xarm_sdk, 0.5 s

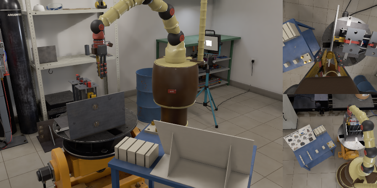R 610 -388 1012, 0 1 -100, -54 -84 -1, 23. Base. Camera 2057 209 1439, -91 -22 -34, -23 97 -1
arm.set_servo_cartesian([610.1, -388.1, 1011.7, -179.3, 0.4, -32.7])
arm.set_gripper_position(148)
base.move(0.0, 0.0, 0.0)

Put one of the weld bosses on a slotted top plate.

arm.set_servo_cartesian([571.9, -528.4, 1041.0, -179.5, -0.3, -40.9])
arm.set_gripper_position(2)
base.move(0.0, -0.1, 0.0)
